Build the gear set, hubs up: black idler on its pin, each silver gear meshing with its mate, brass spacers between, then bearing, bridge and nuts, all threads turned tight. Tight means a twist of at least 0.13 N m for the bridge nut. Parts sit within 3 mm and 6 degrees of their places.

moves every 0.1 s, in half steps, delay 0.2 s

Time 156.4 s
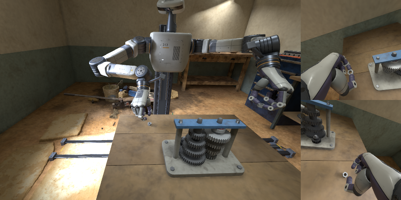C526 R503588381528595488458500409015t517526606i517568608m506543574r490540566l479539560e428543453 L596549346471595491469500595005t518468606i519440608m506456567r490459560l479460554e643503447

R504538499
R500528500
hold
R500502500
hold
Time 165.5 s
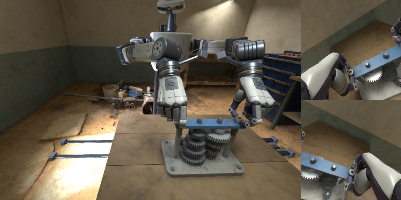C526 R527555330519598499498500400013t517527606i518567608m506544573r490541562l478540557e475517426 L571555332481598497485501599013t517473607i517433607m506457571r490460562l478460556e613507434

R504500499475408549500l501500501e506494500 L497502503488394516500m500500501r500500502l500500501
R502500499469402542500r500499501l501499501 L495502504488390510500l501500501
R498500501472418531500r500499501 L493500504491408505500r500500501
R496502501486454515500 L493502504496448501500
R499502498r500499501 Ll500500501
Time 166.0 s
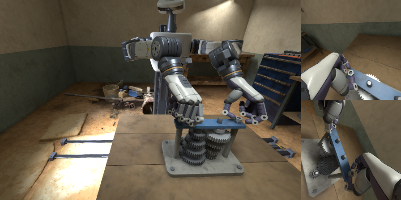C526 R526554329484597484569499427013t517527606i517567608m506544574r490541565l478540559e479514426 L571555332480593468415500553014t517473607i517433607m506456574r490459566l478460559e603510432

R504500499
hold
hold
L496500499
R496500501
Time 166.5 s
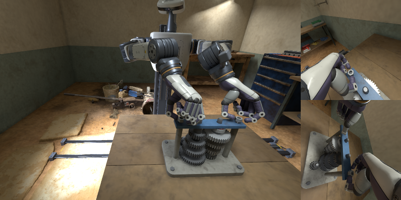C526 R526554329482595474582500443013t517527606i517567608m506544574r490540566l479539559e478516426 L571555332487592463405500532014t517473607i517433607m506456574r490460566l479460560e593511432

R496498501
hold
hold
hold
Rt501505500i501495500 Lt500495500i500505500
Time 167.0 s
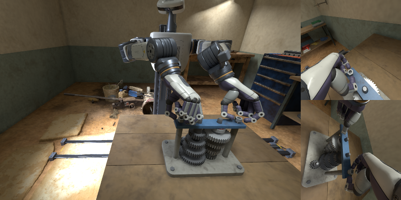C526 R525554329482595475582500443013t517527606i517567608m506544574r490540566l479539559e477516426 L570555332487592463405500532014t517473607i517433607m506456574r490460566l479460560e593511432

hold
Rt500504500i500495500 Li500505500
Rt500502500i501495500 Li500505500
Ri500500499 Lt500499500i500505500
Rt500499500i500499499 Lt500502499i500501499
Rt500500498i500497498r500500499 Lt500499498i500502498m500500499r500500499l500500499
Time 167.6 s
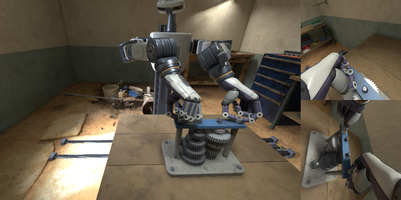C526 R525554329482595475582500443006t518532607i518562608m506544574r490540566l479539559e477516426 L570555332487592463405500532006t517469607i518440608m506456574r490460566l479460560e593511432

Rt500502498i501494498m500500497r500500497l500500497 Lt501496497i501504497m500500497r500500497l500500497
R500500500503510497500t500504498i501493497l501500497 L500500500500512500500i501505497l501500497
R498500501514544485500m500500497r500500497 L501498498504550499500t501495499i501506498m500500497r500500497
R498498501524576474500t500505498i501493497m500500497r500500497l501501498 L503498497509586495500t500496499i501507498m500500497r500500497l501499498
R498500501529592463500m500500497l501501498 L503498497510602493500m500500497r500500497l500500498
R498500501525590455500t501504498m500500497r500500497l500500498e492494502 L501498496509602489500m500500497r500500497l500500498
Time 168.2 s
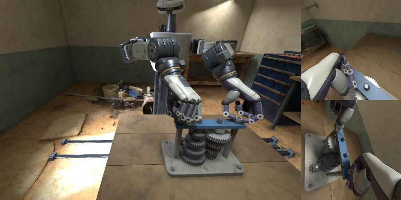C526 R525555329486598488563499423004t517533605i518561608m507544570r490540562l479540556e480515426 L570555332478593471420500560005t518468606i518440607m506456570r490460562l479460556e605511432

R496500501517586451500m500500497r500500497l500500498 L499498496508598483500m500500497r500500497l500500498e538500508
R496500501509580454500m500500497l500500498 L499498496507592479500
R499502502501582462500m500500497r500501498l500501498e468528503 L499498496504586472500m500500497r500499497l500499498
R499502502497590470500 L497498497501584460500
R501500502493596477500m500501498r500501498l500501499 L497498497494584452500
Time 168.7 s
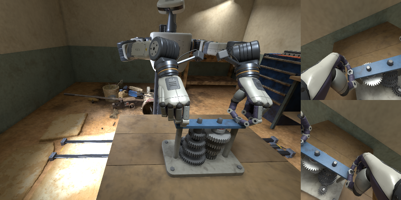C526 R526555330519598500501500400004t518533606i518560608m507544565r490540559l479540553e475515426 L570555332478598496483500599005t518468606i518440608m506456566r490460559l479460553e614511434

R501500502493602481500 L495498497487588448500t500495497m500499498r499499499l500499499
R502500501492604488500 L496500499479592450500
R502500501491606490500r499502499l500501499 L498500501475594457500
R502500501493582496500 L500500500479572471500r500498499
R500498500496542499500 L499498498488536487500e513500500
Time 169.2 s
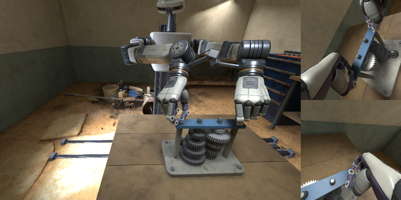C526 R526555330524593473425500434005t517532606i518560608m507545563r490541557l478541552e480518426 L571555332516598488557501582005t518468607i518441608m506455563r490458556l478458551e607512432

hold
hold
L500500500500500500500
hold
hold
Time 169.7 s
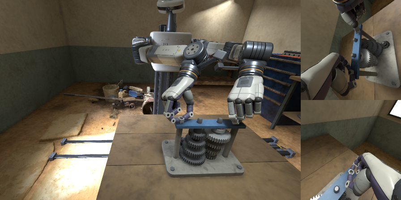C526 R526555330517592464410500457005t517533606i518560608m507545563r490542556l478542551e493517426 L571554331521595476575500566005t519468607i518441608m506455562r490457556l478458551e610513433

R498498499502490501500t501503498i501495498 L500498500504490501500t499496497i501504498
R497498497502474501500t500501499i500499499 L500498500508476506500t500499499i500501499
R496498495507438504500t500499500i500501500 L502498499517444522500t500502500i500499500
R496498495511404509500t500496501i500504500e402504501 L502498499523416537500t500504500i499497500
R494498495510390514500t499494501i499506500m500500501 L502500499524406547500t500506500i499494500m500500501
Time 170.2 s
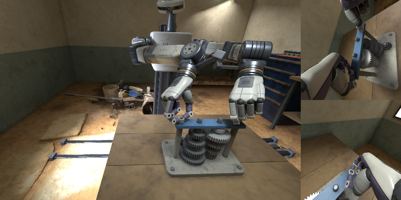C526 R527555330521592467415500447005t517532606i518561608m507545563r490542556l478542551e489517426 L571554331520596482567500574006t518468607i518440608m506455562r490457556l478458551e609513433

R495498497509396516500t499494501m500499505r500498503l500500503e445494504 L502502501517412551500t499505500i499494500m500501505r500501502l500500503e517496501
R499498496508402521500t500496500m500500506r500498506l501498505 L505502503508414550500t499502500m500502507r500502506l501502505
R503496497504410528500t500500499m500500506r500499504l501497506 L505504503501416539500t499499500i500499500m500501507r500502504l500501503e537512506
R506498498499414534500t500502499m500500506r500500502l500499503 L501502504497416532500m500500506r500502506l501502504
R503498497493414542500t500502499r500500502l500500502e534480496 L497502503493406525500m500499504r500501505e497544503
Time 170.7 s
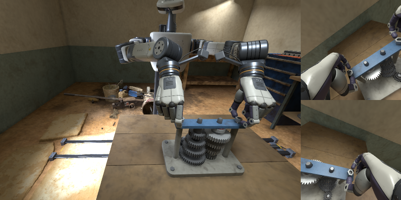C526 R526555330522597497487500401016t517525607i517567608m507544568r490540560l478541555e474517426 L571554332484599499495501600015t517475607i517433608m506457568r490458560l478459555e611511433

R501500498485410548500m500499503l500500502 L499500502489396520500m500500503l501501503
R502498499475404549500r500500502 L497502503488388516500r500500502
R502502499467398545500r500500502 L497500503486384510500m500500501l500500502
R498502501472418531500r500500502l501500501 L493502504489408505500r500500501l500500501
R498502499484456515500r500500502 L493502504494452502500
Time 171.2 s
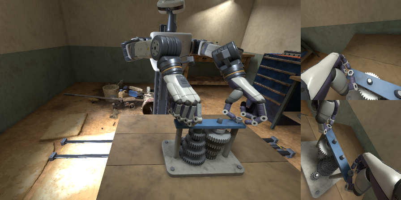C526 R526554329486598488563499422013t517527606i517567608m507543574r490540563l478540558e480514426 L571555332478593471420500560013t517473607i517433608m506457574r490460565l479461559e608518433

Rr500500502 L501502502500484500500
hold
R502500501l500499500
hold
hold
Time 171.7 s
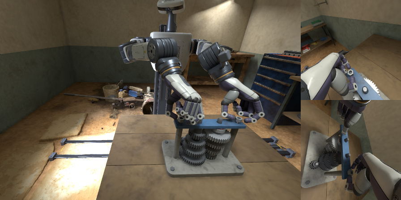C526 R526554329482595473582500443013t517527606i517567608m507543574r490540566l479539559e477517426 L571555332487592462405500532013t517473607i517433608m506457574r490460566l479461560e593517432

hold
hold
R502500501 L502500499
R504500501
hold
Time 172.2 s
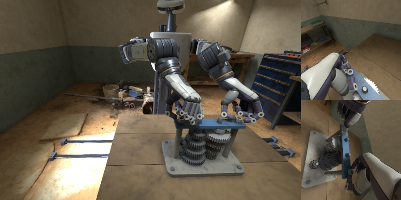C526 R525554329482595473582500443013t517527606i517567608m507543574r490540566l478539559e477517426 L570555332487592462405500532013t517473607i517433608m506457574r490460566l479461560e593517432

hold
hold
Rt501505500i501494499 Lt500495500i500505500
hold
Ri501495500 Li500505500
Rt500497500i501495500 Lt500499500i500505500
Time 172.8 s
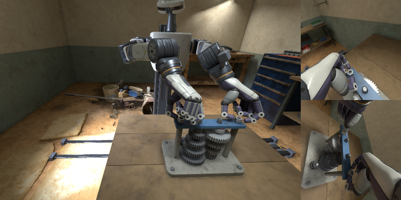C526 R526554329482595473582500443009t517529606i518564608m507543574r490540566l478539559e478517426 L570555332487592462405500532010t517471607i518436608m506457574r490460566l479461560e593517432

R502500499i500495500 L502500499t500503499i501505500
Rt500499500i500500499 Lt500501499i500502499
Rt500503499i500499498m500500499r500500499 Lt501497498i501502498m500500498r500500498l500500498
Rt500506498i500497498m500500497r500500497l501501498 Lt501493497i501503497m500500497r500500497l501500497
R498500501503508497500t501506498i501495498 L500500500500508500500m500500497r500500497
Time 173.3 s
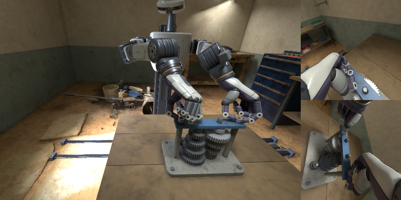C526 R526554329482595474582500443008t518528606i518559608m507543574r490540566l478539559e478517426 L571555332487592462405500532008t517471607i518440608m506457574r490460566l479461560e593517432

R498500501515540487500t500504498m500500497r500500497l501501497 L501498498504544499500t500494498i501507498m500500497r500500497l501499497
R498500499524572476500t500505498i501493497m500500497r500500497 L503498497509580495500m500500497r500500497
R498502501529588464500i501493497m500500497l500500498e516486497 L503498497510600493500i501507497m500500497r500500497l500500498
R498502501525590455500m500500497r500500497l500500498 L503500497511602488500m500500497r500500497l500500498
R496502501519588451500 L501500496510602485500e542494507
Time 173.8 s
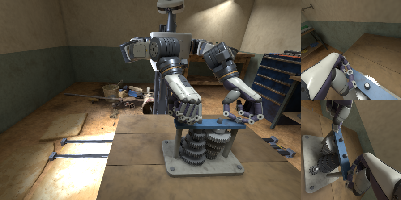C526 R526554329487599490559499419005t518532606i518560607m507543569r490540562l479540556e481515426 L570555332477593473423500564005t517468606i518440608m507457569r490460561l479460555e608519433

R497502503511584451500m500500497r500501497l500501498 L499500496509598481500m500500497r500499497l500499498e516474504
R499504502504586457500e464526504 L499498496506592471500
R499504504499590467500m500500497r500501498l500501498 L499498496501586460500
R501502504495598476500 L497498497494586452500m500499498r499499499l500499499
R503502503493602483500m500501499r500501498l500501498 L498498499487590448500
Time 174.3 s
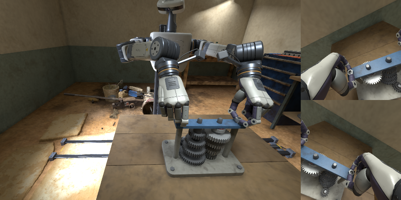C526 R526555330524597496486500401005t518532606i518560608m507543565r490541558l478541553e473518426 L571555332485599500497500600005t518468607i518440608m507456565r490459557l479459552e609515433

R504502505490604488500 L498498499480592452500
R505502503491606490500 L498498499473594458500m500499499r500498499
R505500503492582494500 L500498500477572471500
R503500503498542499500 L502498499488538487500e515498500
R502500501500512500500
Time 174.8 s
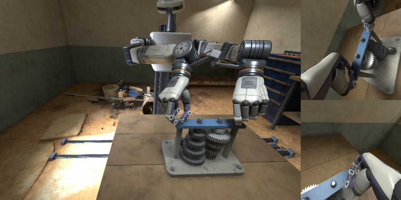C526 R526555330523592469419500442005t518532606i518560608m507544563r490542556l478542551e486518426 L571555332519597485564500577005t518468607i518441607m507455563r490458556l478458551e607515432

L500500500
hold
hold
R501500502500498500500t500503498m500501499r500501500 L500500500500498500500t500495497
R500500500502490499500t500502499i501496498 L500498500502490501500t500498499i500503499
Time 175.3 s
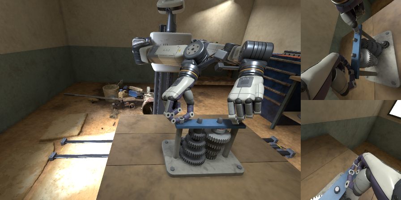C526 R526555330517592464409500458005t518532606i518560608m507544563r490542556l478542551e494517426 L571554331521595476576500565006t518468607i518441607m507455563r490457556l478458551e609515433

R502498499502474501500t500499500i500501500m500499500r500499500 L502498499509476508500t500501500i500499500
R499498498506438505500t500497500i500503500m500499501r500499500 L502498499517444522500t500503500i500498500
R499500496509404508500t500495501i500504500 L502500499523416537500t500504500i500496500
R497500497510394512500t500496500i500503500e415500502 L502502501522408548500t499505501i499494500m500501503r500502502l500501502
R497498497509398516500 L504502501517412551500t499502500m500502507r500503504l501503503
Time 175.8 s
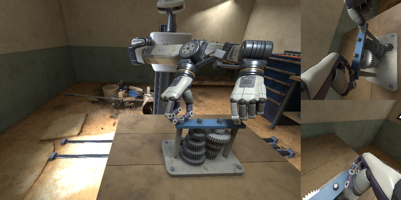C526 R527555330524593473426500433008t518530606i518563608m507544563r490542556l478542551e480520426 L571554332515598489555501584009t518470607i518439608m507455563r490457556l478458551e606514432

R501496496506404521500i499502500m500499504r500498502l500499501e480484502 L507502502510416549500m500502507r500502507l501502505
R503498495504410528500m500500506r500499506l501498505e508476498 L503502503502416541500t500499499m500501507l500501503e533526507
R501498498499414534500m500500506r500499505l500498504 L499502504495414533500m500500505r500500504l500500502
R501498498493416542500t499500500m500500506l500500504 L499500502493408525500l500500502
R502498499486416546500r500500502l501499504 L501500502491402519500r500500502
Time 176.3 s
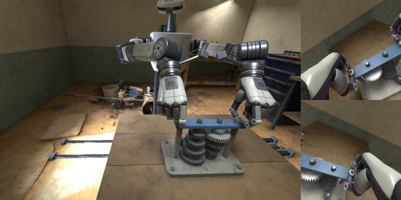C526 R527555330517599500502500400013t518527606i517567608m507544568r490540560l478540554e477515426 L571555332479598496481500598013t517473607i517433608m507457572r490460563l478461556e613518434

R504498499477410548500m500500503r500500502l501499504 L495500504490396515500r500500502l501500502
R500502500469404544500r500500502 L495502504488390510500l501500502
R498504501470412534500r500500502 L494502502490402507500m500500501
R498502499482448518500r500500502e482504503 L494500502494442502500
R499500498493482506500 L499500502498480501500
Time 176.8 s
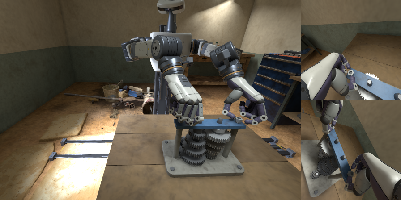C526 R526554329485598486566499425013t517527606i517567608m507543574r490540563l479539559e480515426 L571555332479593469417500556013t517473607i517433608m507457574r490460566l479461559e603518432

Rr500500501 L505500503500496500500
hold
Rt501504500i501496499 Lt500496500i500504500
Rt501505500i501494500 Lt500495500i501505500
Rt500504500 Li501505500
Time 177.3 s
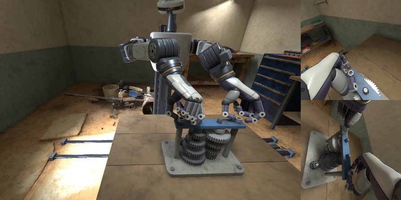C526 R526554329482595474582500443013t517527606i517567608m507543574r490540565l479539559e478516426 L571555332487591462405500532013t517473607i517433608m507457574r490460566l479461559e593517432

Rt499500500i501495500 Li501505500
Rt499497500i500495500 Lt500503500i500505500
Rt500498499i500499499 Lt500502499i500501499
Rt500502499i500498498 Lt500498498i500502498m500500499r500500499l500500499
Rt501505498i501496497m500500497r500500498l500500498 Lt501495497i501504497m500500497r500500497l500500497
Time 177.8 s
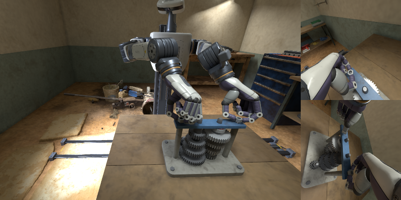C526 R526554329482595474582500443007t517529607i518559609m507543574r490540566l479539559e478516426 L571555332487592462405500532007t517471607i518440608m507457574r490460566l479461559e593517432

R501498502500502500500t501506498i501495497r500500497l501500497 L498500501500504500500t501494498l501500497
R498498501510530491500m500500497 L499500498504534499500t500495498i501506497m500500497r500500497
R498500501522568477500t500505498i501493497m500500497r500500497l501501497 L501500498509574495500m500500497r500500497l501499497e593506504
R498500501529588464500m500500497r500500497 L503500497510598493500i501507497m500500497
R499502502527592457500m500500497l500500498 L503500497509604489500m500500497r500500497l500500498
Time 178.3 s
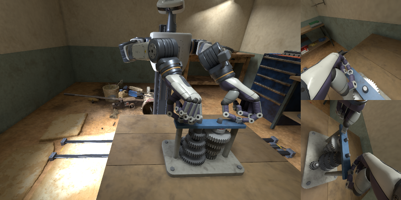C526 R526554329483597481573500432005t518532606i518560608m507543570r491540563l479539556e479515426 L570555332482592466412500547005t518468606i518440607m507457571r490460562l479461556e602518432

R499502502521590450500m500500497r500500497l500500498 L501500496510604485500m500500497r500500497l500500498
R499502502513584450500 L501500496509598481500e518482503
R499504504504586457500m500500497r499501498l500501498 L499500496506594471500m500500497r500499498l500499498
R501504504499590467500e478526504 L499498496501586460500e467472493
R502504506495596474500 L497498497497586453500
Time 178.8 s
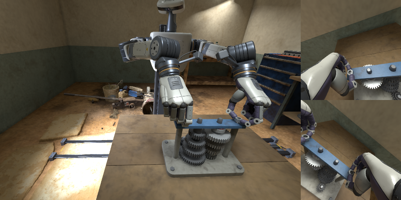C526 R526555330517598500504499400005t517532607i518560608m507544566r491540558l479540553e474516426 L570555332477597496480499598005t518468606i518440607m507457566r490460558l479460553e612516433

R504504505493600481500m500501498r500501499l500501499 L498498499487586450500m500499498r499499499l500499499
R506502505492604486500 L498500499480592452500
R505502503491606490500 L499500498475594457500
R505502503492588494500r500501499 L499500498478578467500t499495497m500499499r500499499
R505502503495548497500 L501500498485544484500
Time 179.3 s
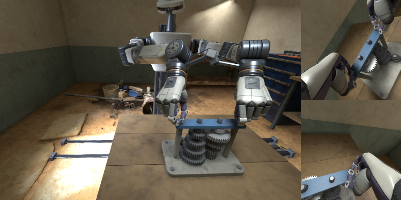C526 R526555330525593473427500432005t517532606i518560608m507545563r490541557l478541551e485519426 L571555332515598489554501584005t518468607i518440607m507456563r490458557l478459551e607515432

R502502501500516500500
L500500500499502498500
hold
hold
R502500499500490500500t500503498i501494497r500501499 L502500499503490503500t499496498i501505498
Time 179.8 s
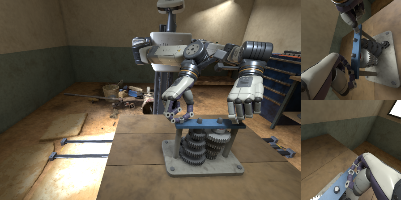C526 R526555330517592464409500458005t517532606i518560608m507545562r490542556l478541551e494518426 L571554331521595476576500565006t518468607i518440607m507455562r490458556l478459551e609516433

R502500499502474501500t500501499i500497499r500501500 L501498498507476508500t500498499i501502499
R499500498507436504500t500499500i500501500r500499500e416506497 L502498499517444522500t500501500i500499500
R499500496510402507500t500497500i500503500r500499500 L504500499525414536500t500504501i499497500e480482497
R497498497510392512500t500494500i500504499 L504500499524404547500t500505500i499495500
R499498496508398514500e447492505 L502500501517412551500
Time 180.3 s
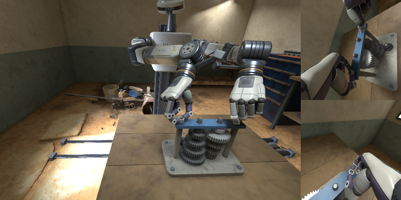C526 R527555330522593470420500440006t518532606i518561609m507545562r490542556l478541551e486519426 L571554332518597485562501578006t518469607i519440607m507455562r490458556l478459551e608515432

R501498496506406521500i499503500m500500501r500500501l500500501 L505504503508418550500t500502499
R501496496504412528500t499500500m500499506r500499502l500500503e508476498 L507504502500416542500t500500499i500498500m500501505r500502503l501502502e540526509
R503498497499416534500t500501500m500499508r500499506l500499503 L501502504497414532500m500501506r500502506l500502505
R501498496493416540500m500499507r500499504l501498505 L497500503493408525500t499499500m500500506r500500505l500501504
R501498498486414546500m499500505r500500503l500499503 L497500503491402519500m500500506r500500503l500500506
